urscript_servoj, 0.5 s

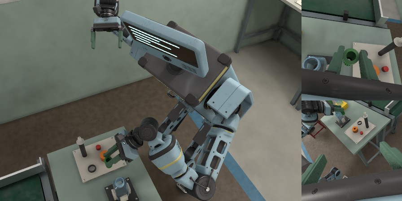R joints 61 88 39 133 -49 82 21, 316 -279 366, 52 60 -60, 68 -72 -13, 110. L joints 92 24 -41 121 -144 96 39, 583 85 167, 72 -30 -63, -38 -93 1, 31. Torso joints 271. Base. Camera 822 595 1109, -44 -50 -74, -76 65 1
servoj([1.0708, 1.5320, 0.6753, 2.3185, -0.8580, 1.4245, 0.3734]) # right
rq_move(0) # right
servoj([1.6124, 0.4172, -0.7187, 2.1186, -2.5145, 1.6751, 0.6761]) # left
rq_move(184) # left
set_torso([0.271])
set_base([0.000, 0.000, 0.0000])

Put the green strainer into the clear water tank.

servoj([1.0710, 1.5341, 0.6752, 2.3167, -0.8572, 1.4244, 0.3724]) # right
servoj([1.6682, 0.6868, -0.6580, 2.2971, -2.3270, 1.7292, 0.8177]) # left
rq_move(255) # left
set_base([0.000, 0.000, 0.0001])
